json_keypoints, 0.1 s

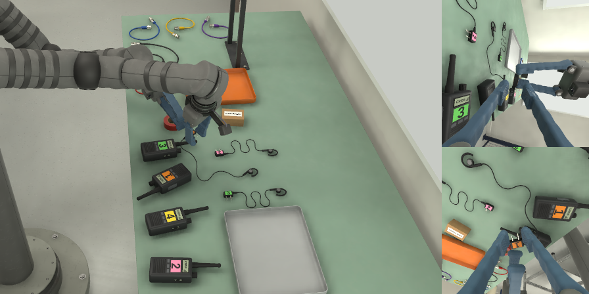R 637 -228 926, -3 31 -95, -80 -57 -16, 24. L 605 -167 932, 36 -89 -27, -5 -31 95, 26. Camera 403 -1320 1911, 20 71 -68, 97 -22 6
{"right": {"points": [640.3, -265.7, 1039.9, 654.4, -215.3, 929.7, 618.9, -240.6, 922.4]}, "left": {"points": [561.8, -59.6, 964.1, 604.3, -173.7, 953.5, 606.4, -159.6, 909.8]}}

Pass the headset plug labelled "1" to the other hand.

{"right": {"points": [640.3, -265.6, 1039.8, 645.0, -221.7, 927.7, 628.2, -233.8, 924.2]}, "left": {"points": [570.1, -84.9, 959.9, 613.4, -198.4, 947.5, 615.9, -183.5, 904.1]}}
